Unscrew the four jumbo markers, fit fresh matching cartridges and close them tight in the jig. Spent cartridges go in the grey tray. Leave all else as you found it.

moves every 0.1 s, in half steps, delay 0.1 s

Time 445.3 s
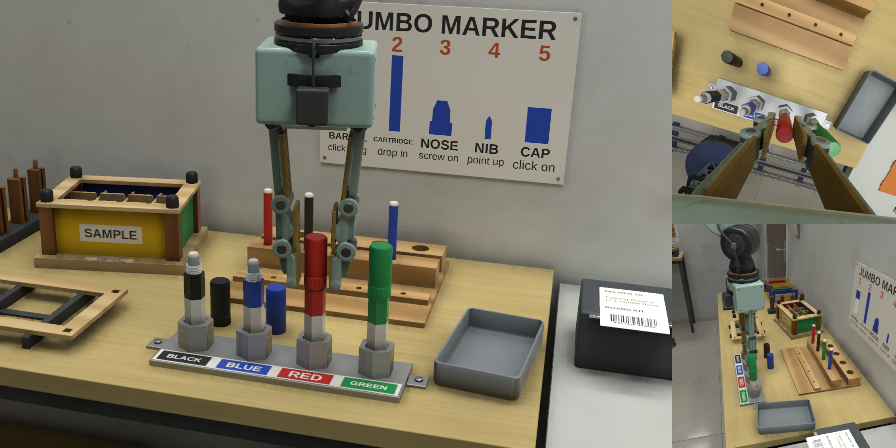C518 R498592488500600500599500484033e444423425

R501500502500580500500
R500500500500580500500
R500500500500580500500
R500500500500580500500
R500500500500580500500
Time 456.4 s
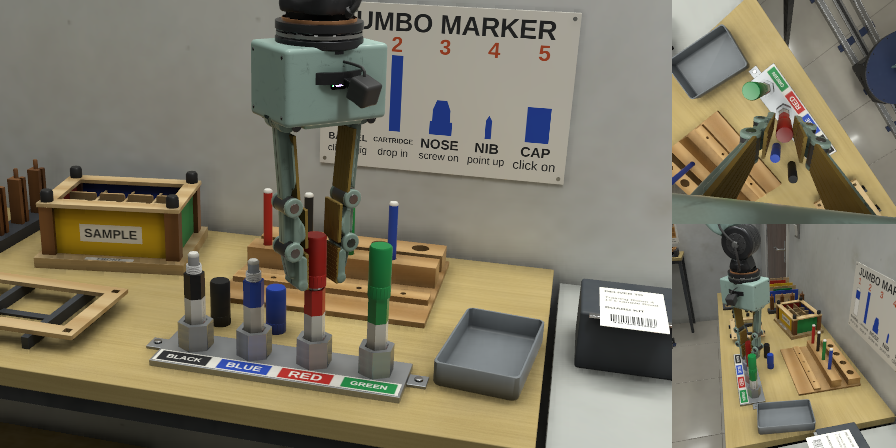C518 R498591488500600500410500456033e444423425

R500500500500582500500
R500500500500580500500
R500500500500580500500
R500500500500568500500
R500500500502536499500
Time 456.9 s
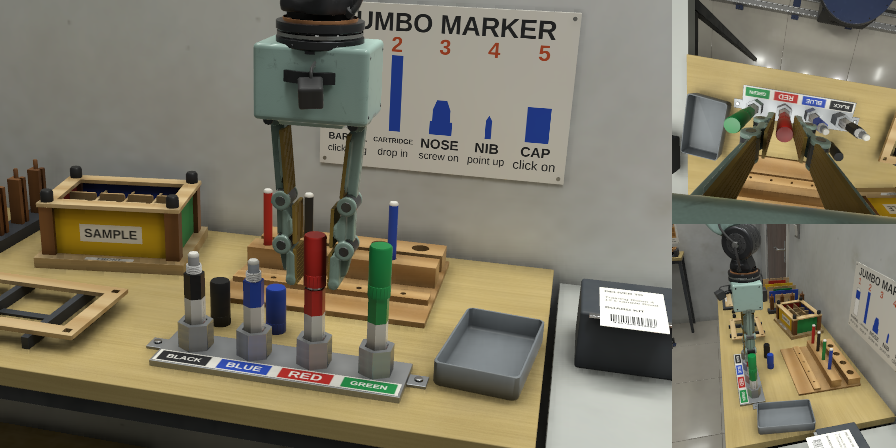C518 R498591488500600500405500532033e444423425

hold
R500500500500500500500
R500500500
hold
R500500500500500500467
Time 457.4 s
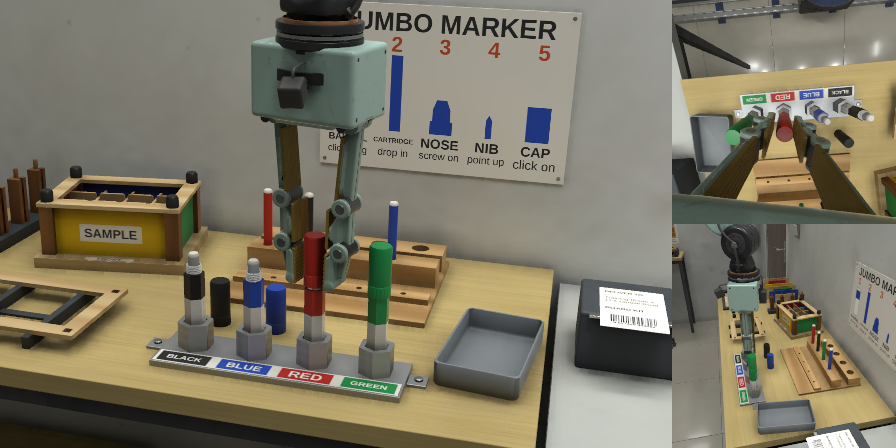C518 R498591488500600500411500547033e444423425

R500500500
hold
hold
hold
hold
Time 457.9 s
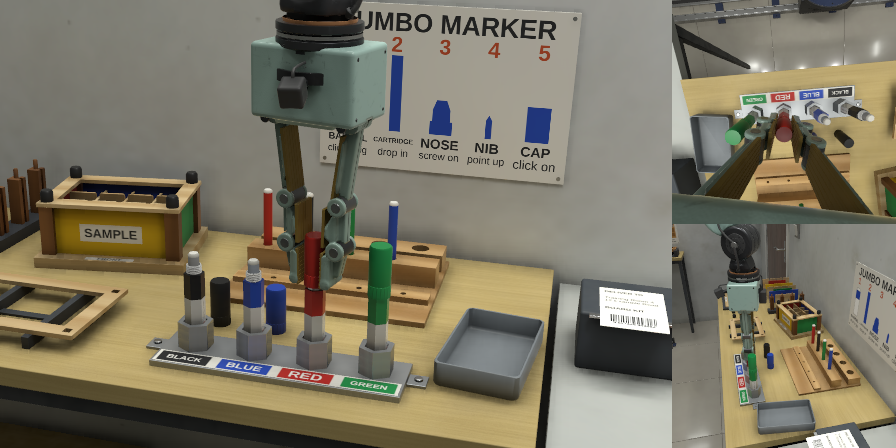C518 R498591488500600500412500547023e444423425

R500500500500486500500
R500500500500454500500
R500500500500430500500
R500500500500422500500
R500500500500420500500
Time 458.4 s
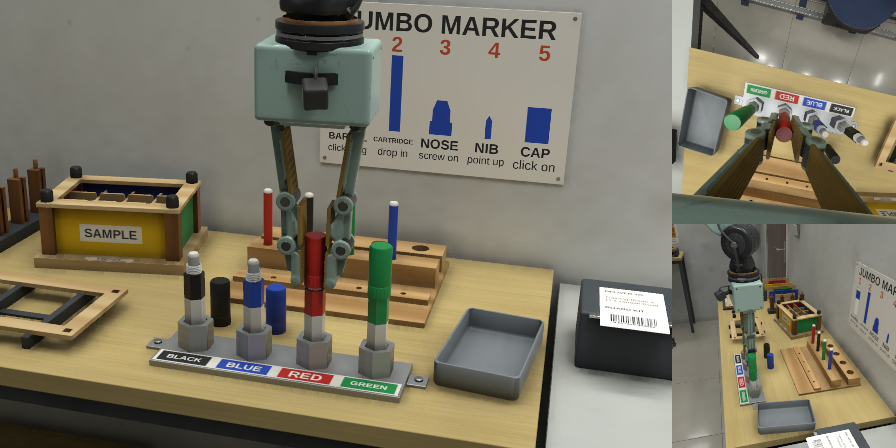C518 R498591488500600500401500510023e444423425

R500500500500418500500
R500500500500420500500
R500500500500420500500
R500500500500420500500
R500500500500420500500
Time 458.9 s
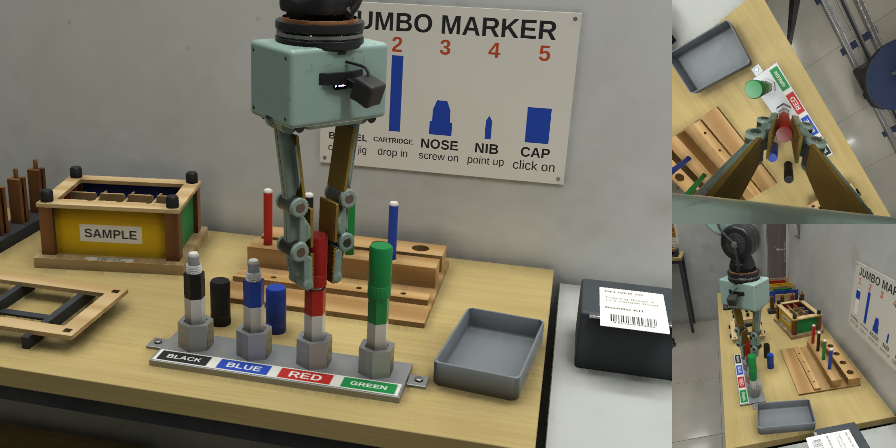C518 R498591488500600500422500438023e444423425

R500500500500420500500
R500500500500418500500
R500500500500418500500
R500500500500420500500
R500500500500420500500
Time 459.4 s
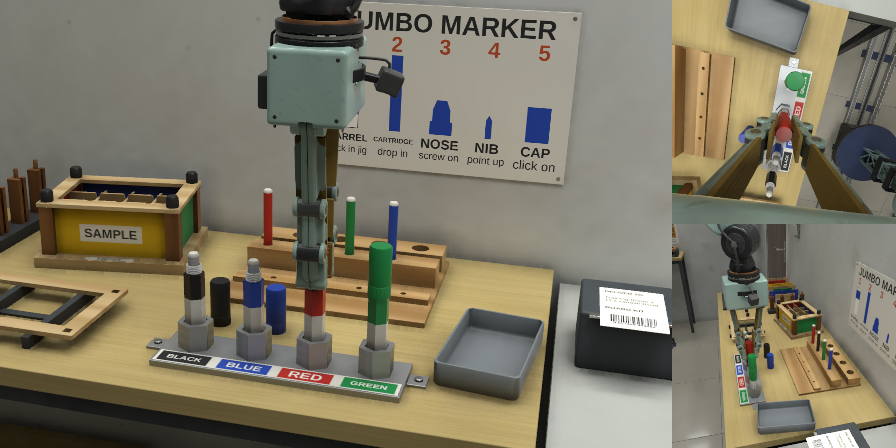C518 R498591488500600500488500401023e444423425

R501500502500420500500
R501500502500420500500
R500500500500420500500
R500500500502420499500
R500500500502420499500
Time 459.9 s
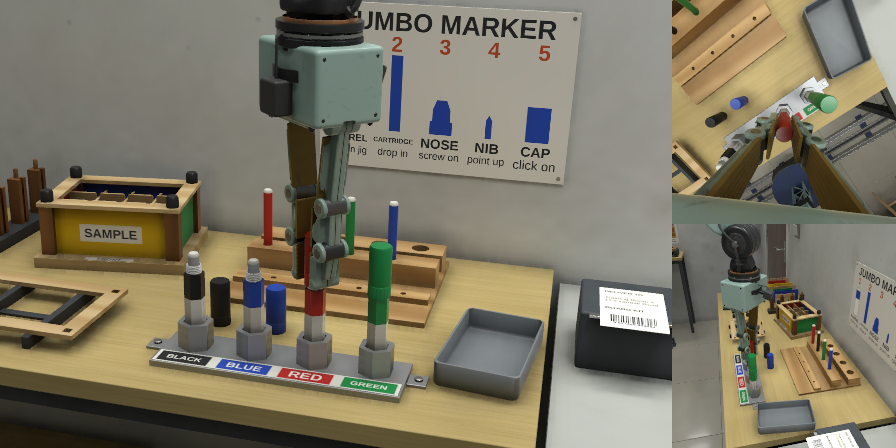C518 R498591488500600500560500420023e444423425

R500500500500418500500
R501500502500420500500
R500500500500420500500
R500500500500420500500
R500500500500420500500
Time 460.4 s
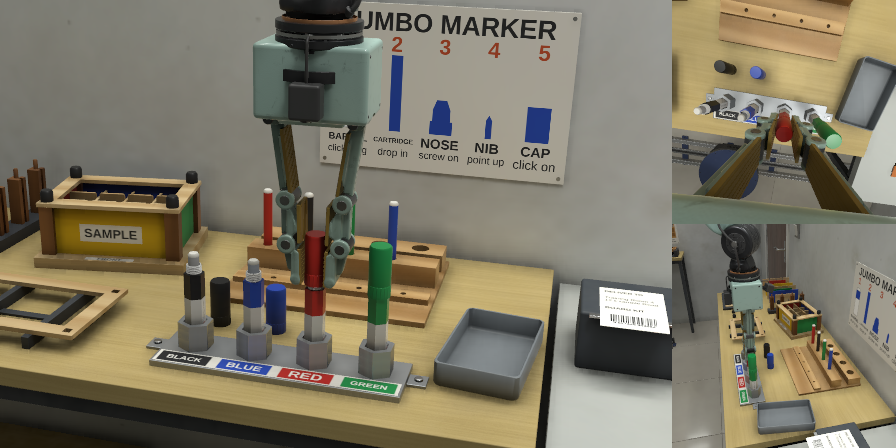C518 R498591488500600500599500485023e444423425

R498500501500418500500
R498500501500418500500
R500500500500420500500
R500500500501420502500
R500500500501420502500
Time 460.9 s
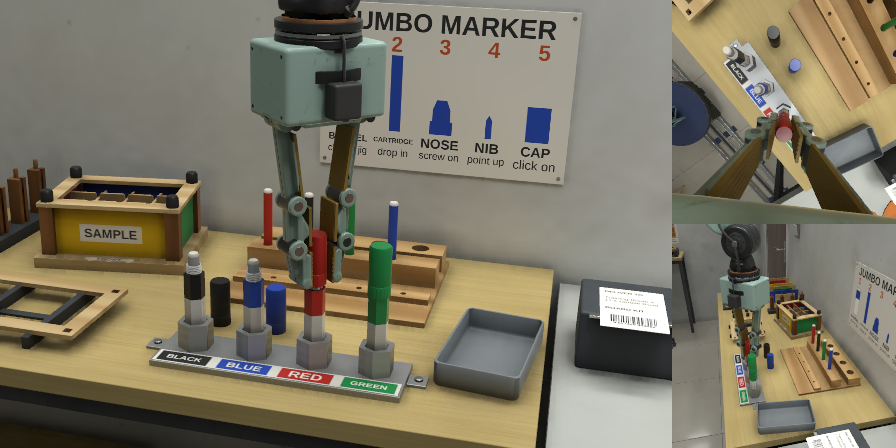C518 R498591488500600500581500558023e444423425

R500500500500420500500
R500500500500418500500
R500500500500418500500
R500500500500420500500
R500500500500420500500
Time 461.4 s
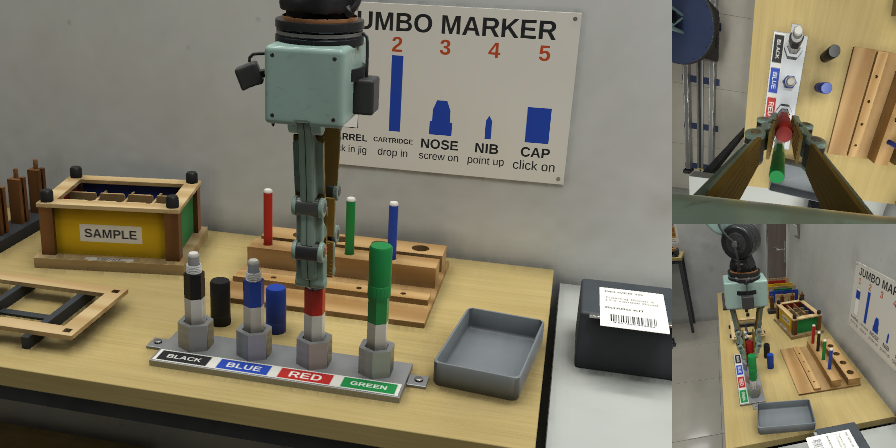C518 R498591488500600500518500598023e444423425

R500500500500420500500
R500500500500420500500
R500500500500420500500
R500500500500438500500
R500500500500470500500
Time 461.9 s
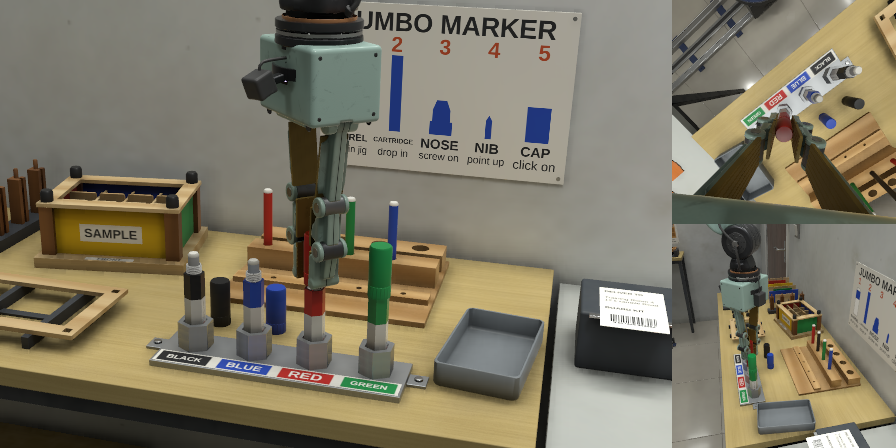C518 R498591489500600500446500584023e444423425

hold
hold
R500500500500500500510
hold
hold
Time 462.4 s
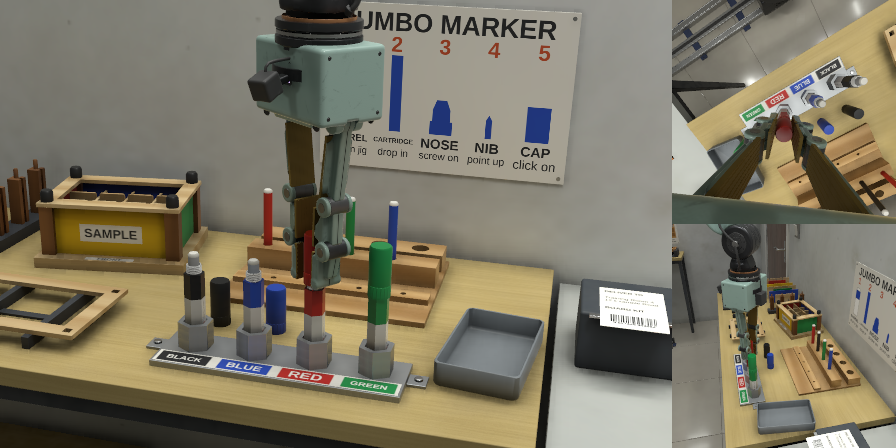C518 R498591489500600499440501580030e444423425

hold
R500500500502506499500
R500500500502534499500
R500498500500564500500
R500500500501578502500
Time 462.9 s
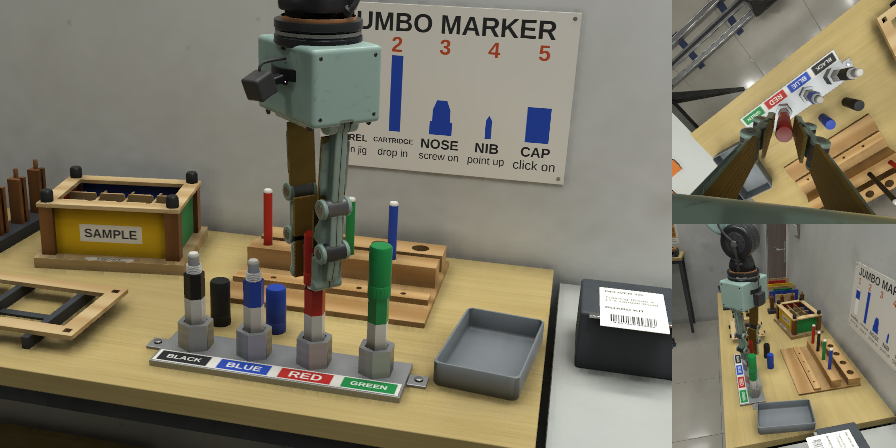C518 R498591488501600500455500589034e444422425

R500500500500580500500
R500500500500580500500
R498500501500580500500
R499500498500580500500
R500500500500580500500
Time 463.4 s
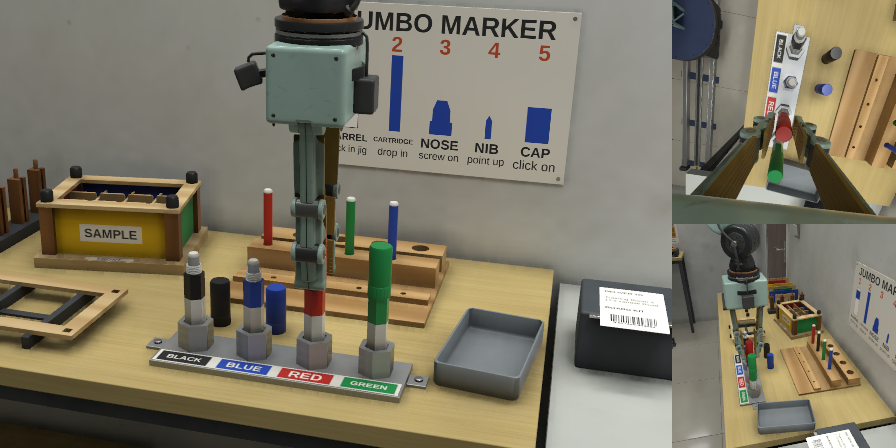C518 R498591488500600500529500596034e444422425

R500500500500580500500
R500500500500580500500
R500500500500580500500
R500500500500578500500
R500500500500564500500
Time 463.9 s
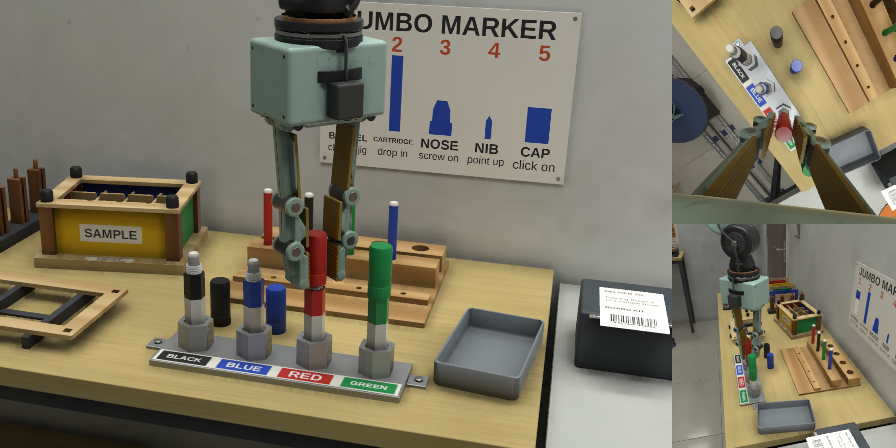C518 R498591488500600500587500548034e444422425

R500500500500532500500
hold
hold
R500500500500500500466
hold
hold
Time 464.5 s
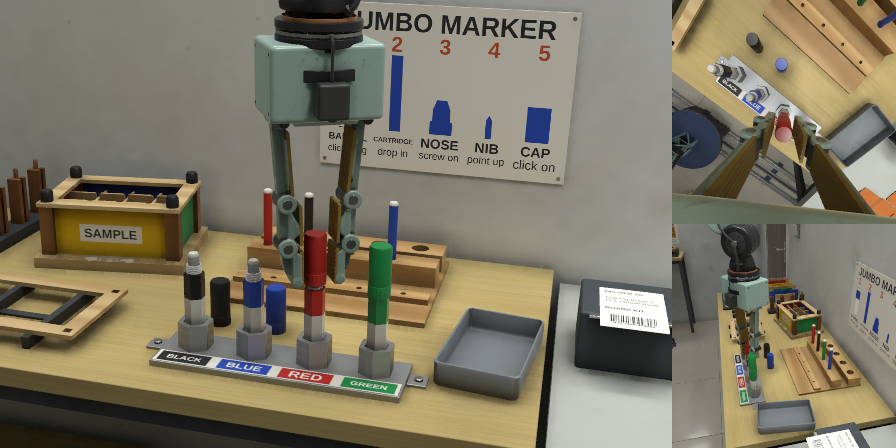C518 R498591488500600500596500528031e444422425

hold
hold
hold
R500500500500496500500
R500500500500468500500
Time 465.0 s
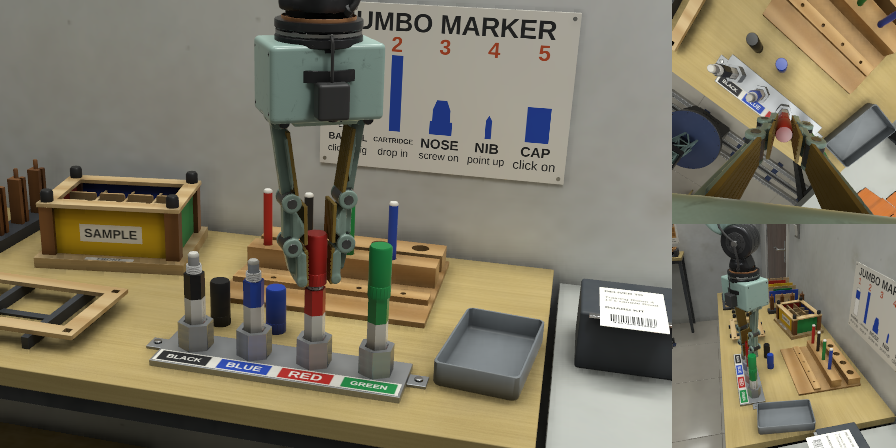C518 R498591488500600500596500529023e444422425

R500500500500438500500
R500500500500424500500
R500500500500420500500
R500500500500420500500
R500500500500420500500
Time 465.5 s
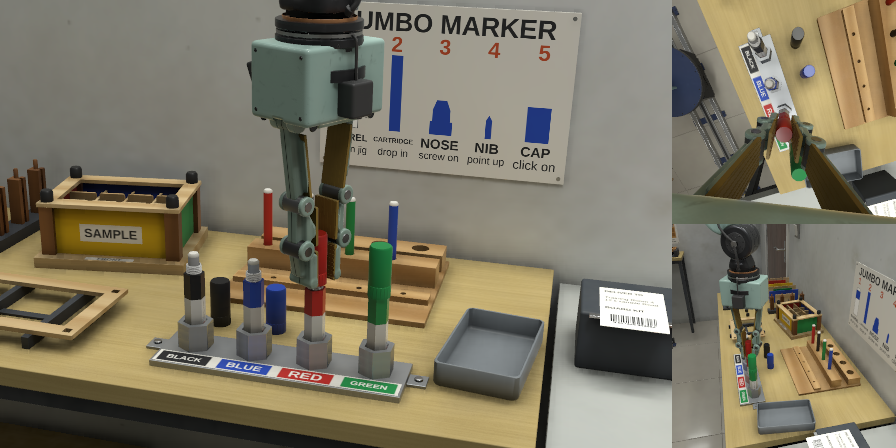C518 R498591488500600500561500579023e444422425

R500500500500420500500
R500500500500420500500
R500500500500422500500
R500500500500420500500
R500500500500420500500
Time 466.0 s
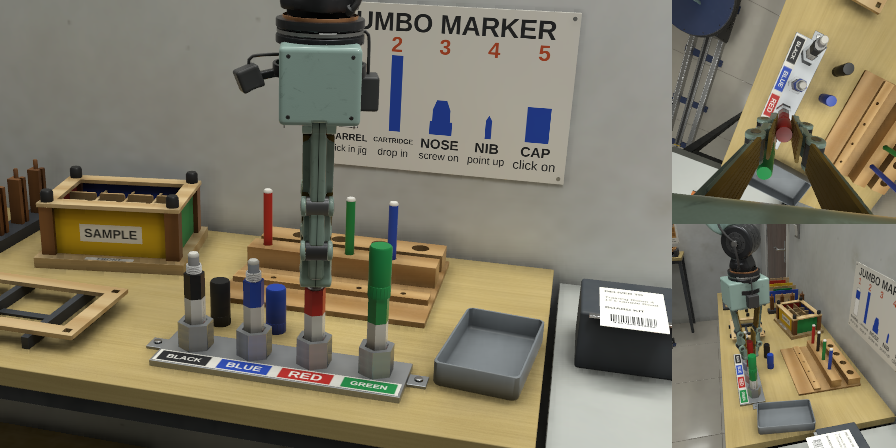C518 R498591488500600500490500599023e444423425

R500500500500420500500
R500498500500434500500
R500496500500466500500
R500494500500490500500
hold
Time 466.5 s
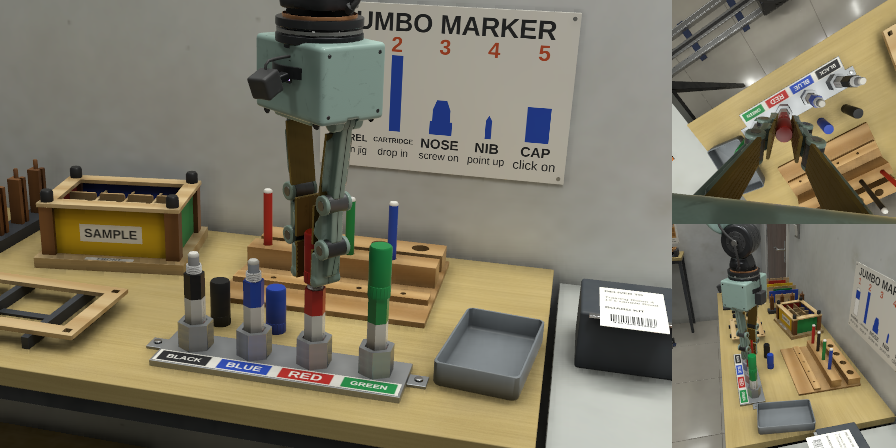C518 R498590488500600500440500580023e444422425

hold
hold
R500484500500520500500
R501466502500542500500
R501456506500560500500
R504460516500570500500
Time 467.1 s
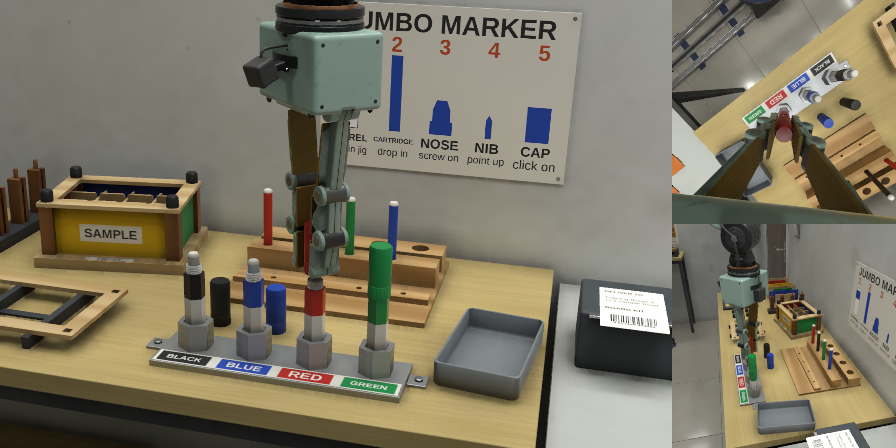C518 R498586489500600500453500588023e443420423

R508474532500572500500
R513488545500572500500
R515502553500574500500
R515508553500574500500
R514516547502574499500
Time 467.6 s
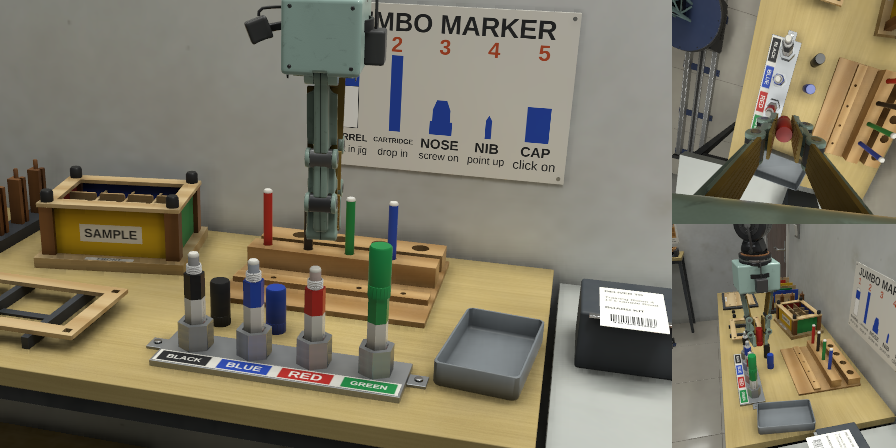C518 R500580498500600499520501598023e442422427

R512526539502574499500
R508538528504574498500
R503550519504574498500
R500560509502574499500
R502568504501574497500
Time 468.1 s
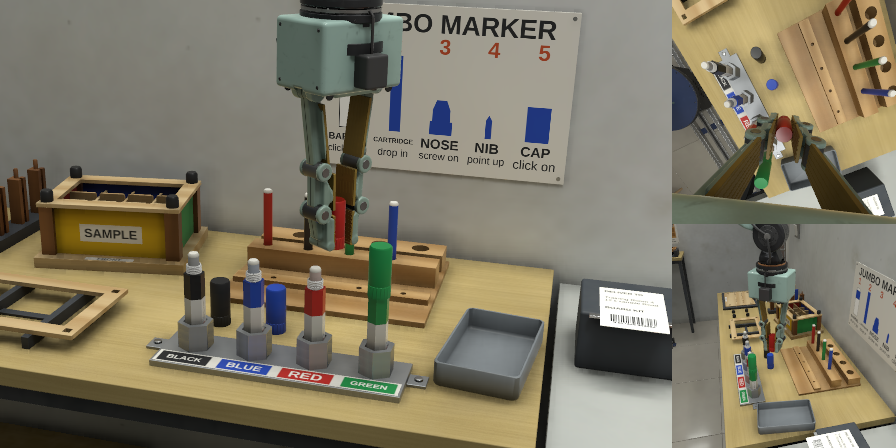C518 R503589507499600499579501561023e446432434

R500572500501574497500
R500572500502572499500
R500568500502570499500
R499562498502564499500
R500548500502550499500
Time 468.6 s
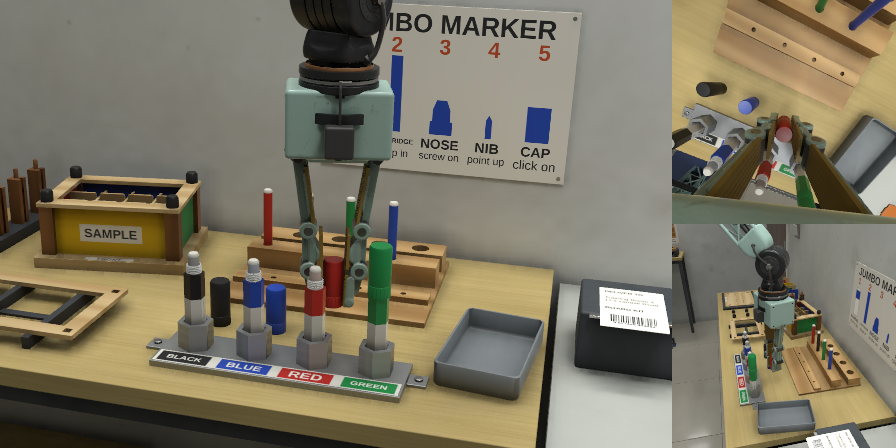C518 R503608508499600499600501496023e451442441

R500536500502536499500
R500524500500526500500
R500514500500516500500
R500508500500508500500
hold
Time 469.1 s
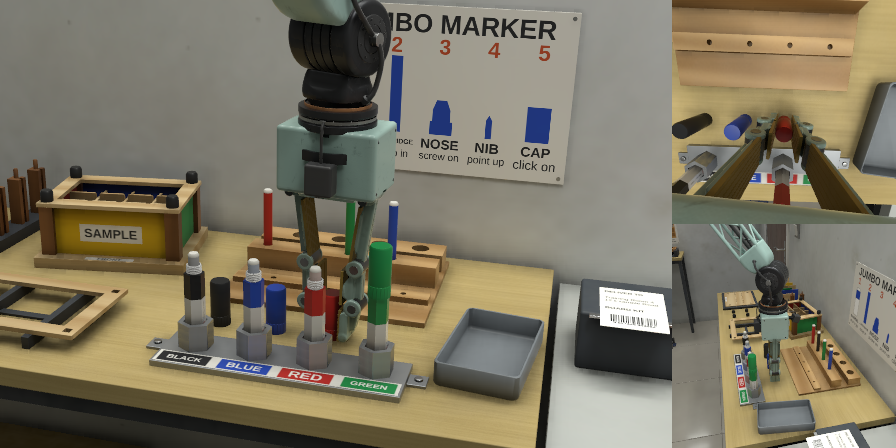C518 R503617508500600500593500464023e453447443

hold
R500500500500500500517
hold
hold
hold
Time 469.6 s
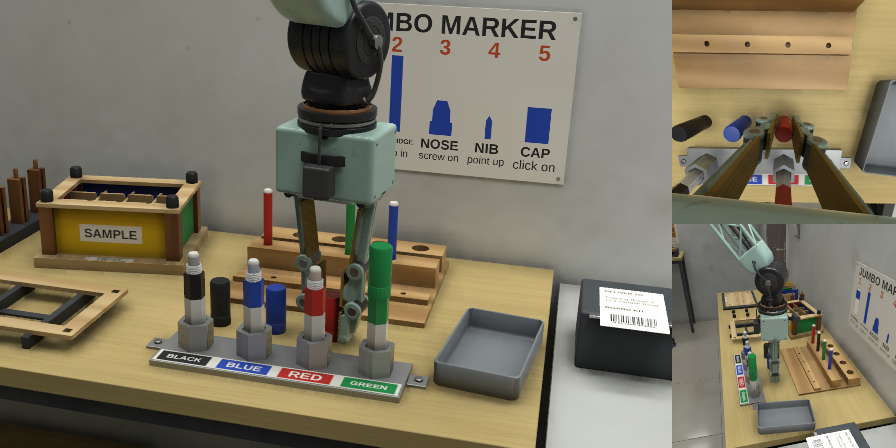C518 R503617508500600500593500462032e453447443

R500496500500502500500
R500478500500522500500
R500454500500546500500
R500434500500564500500
R500424500500576500500
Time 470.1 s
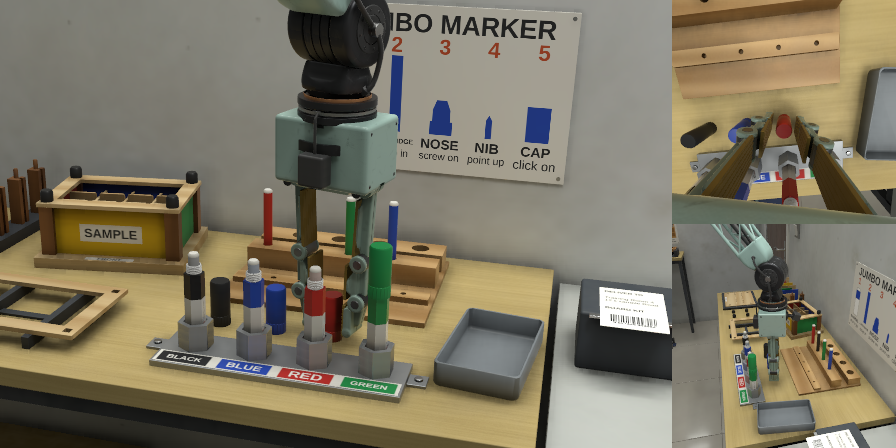C518 R503613508500600500585500447040e452444442

R500420500498580501500
R500420500498580501500
R500422500498580501500
R499422498499580503500
R503422496501580502500
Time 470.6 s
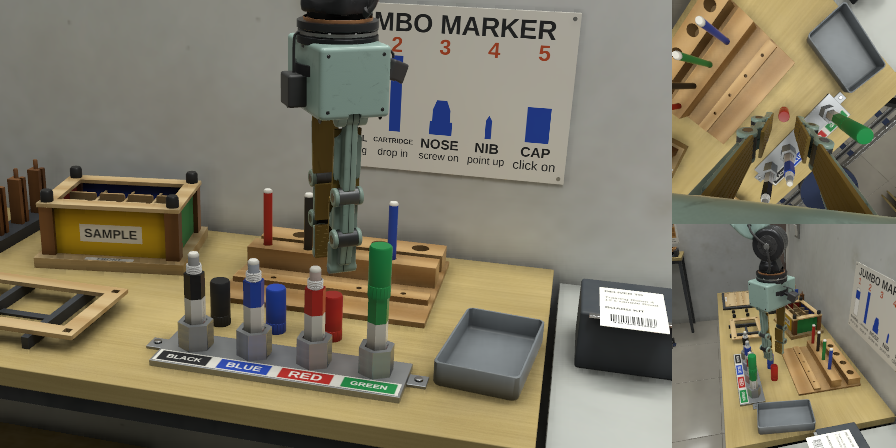C518 R503591508501600500526500403040e446432435

R505430493498580501500
R509442484498580501500
R516456471498580501500
R523470454498580501500
R527482445501580502500
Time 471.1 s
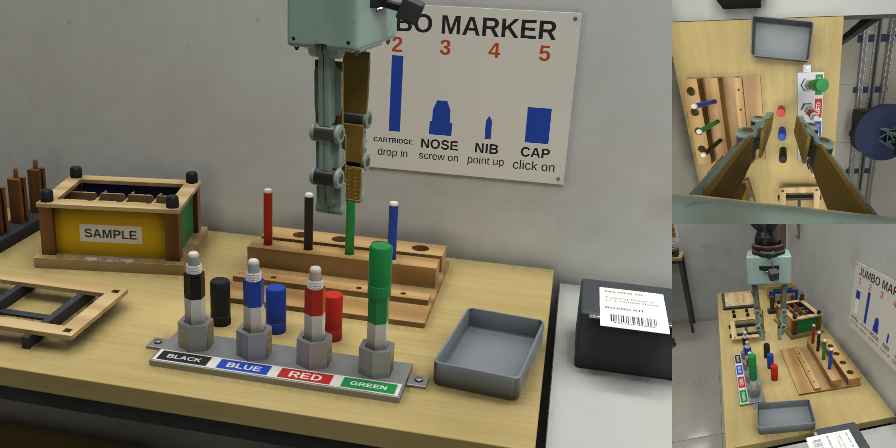C518 R505573504501600500452500412040e443423427

R532492437500580500500
R534498432498580501500
R531512440498580501500
R525528453498578501500
R513548473497578499500
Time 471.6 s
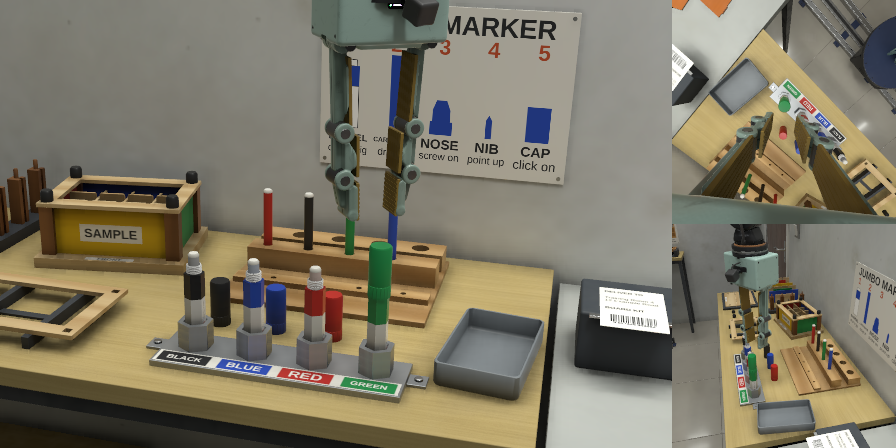C518 R514572487500600501404500471040e447419417

R506568490497578499500
R502574499497574499500
R500564500499566498500
R500546500501548497500
R500530500501530497500
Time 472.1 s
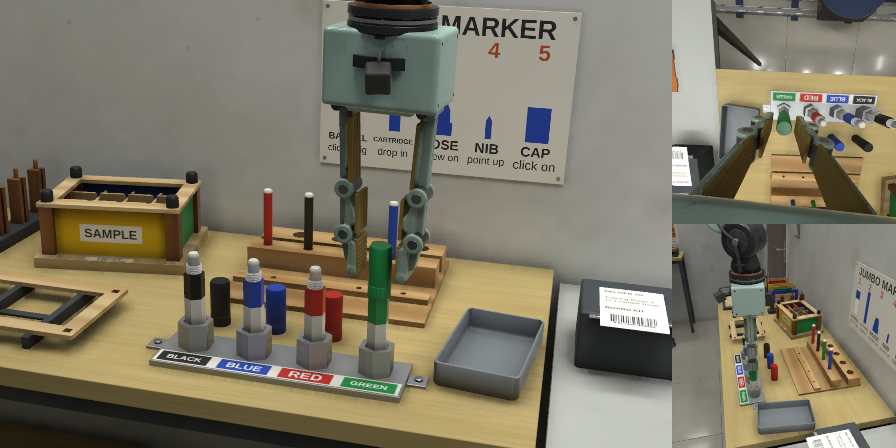C518 R515588484499600500408500540040e453426421

R499514498500514500500
hold
hold
hold
R500500500500500500460
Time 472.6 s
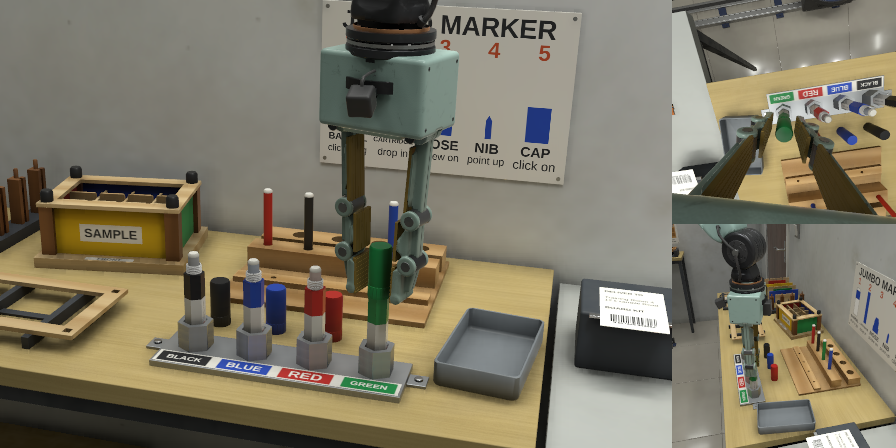C518 R515592484500600500415500553040e454428422

hold
hold
hold
hold
hold
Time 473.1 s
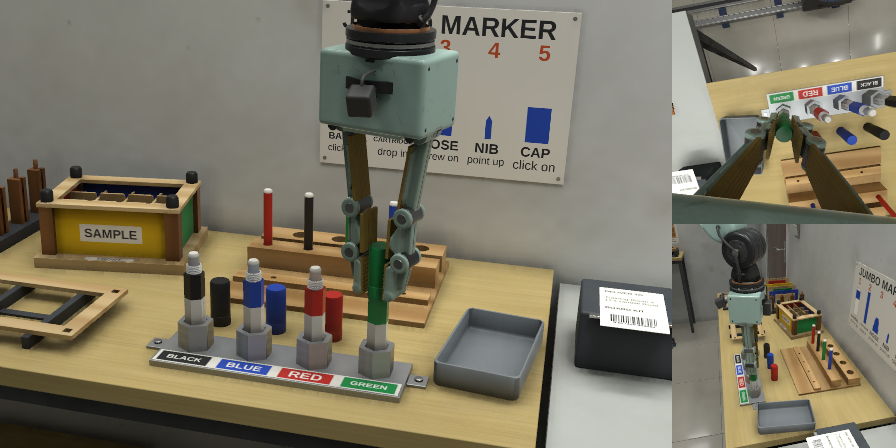C518 R515592484500600500415500553023e454428422

R500500500500494500500
R500500500500466500500
R500500500500436500500
R500500500500420500500
R500500500500418500500
